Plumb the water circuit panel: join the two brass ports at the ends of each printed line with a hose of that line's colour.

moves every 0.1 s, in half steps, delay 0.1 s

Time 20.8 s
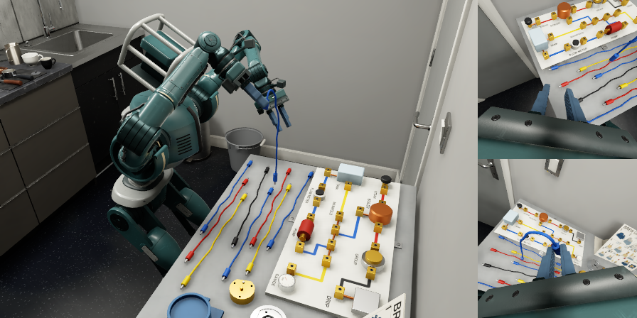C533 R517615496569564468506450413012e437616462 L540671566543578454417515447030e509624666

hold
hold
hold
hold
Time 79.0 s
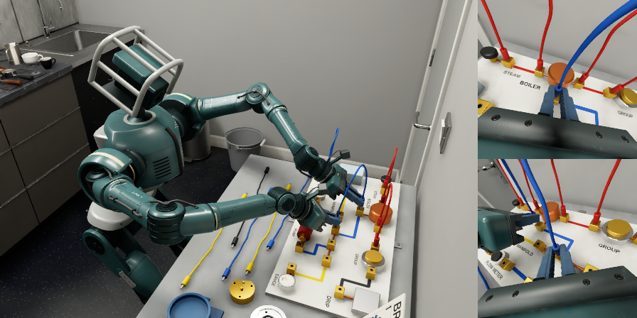C533 R569695471579556526531500405012e457656428 L592694493579557476472499404012e517643570

R500512500 L500514500
R500512500
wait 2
R500516500 L500516500
R500520498498500506500 L500520500502500504500
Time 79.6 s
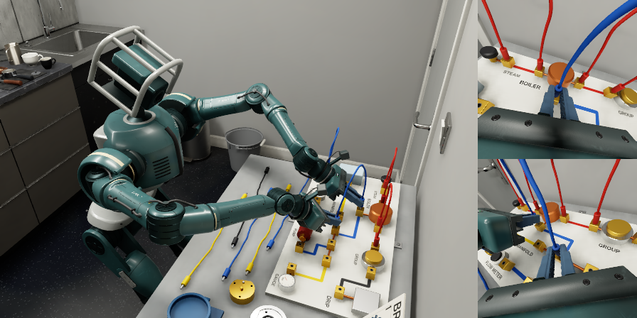C533 R569695471579555526531499405012e457656428 L592695493579556476472499404012e517643570

R500528498 L502526500
R500536496498500510500 L502532500504500506500
R500544494498500512500 L502536500504500508500
R500550492498500512500 L502544500
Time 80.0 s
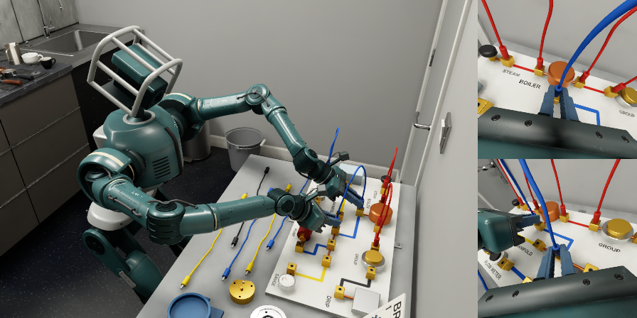C533 R569696471579556525531499405012e457656428 L592696493579556476472499404012e517644570

R498558492498502514500 L502552500506500510500
R500566490495502516500 L502558500
R500570490495502518500 L502560500506500512500
R500572490 L502560498
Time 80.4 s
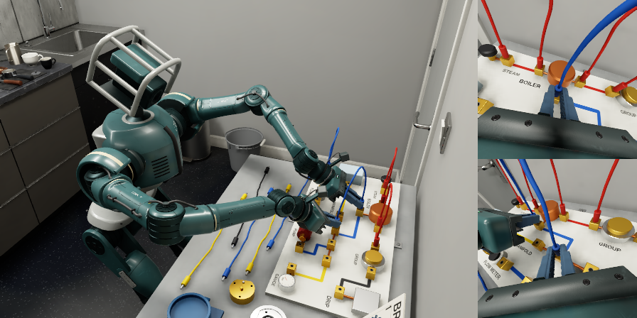C533 R569697471579556526531500405012e458657428 L592697493579557476472500404012e518646569

hold
hold
R498564490 L502554500
hold
hold
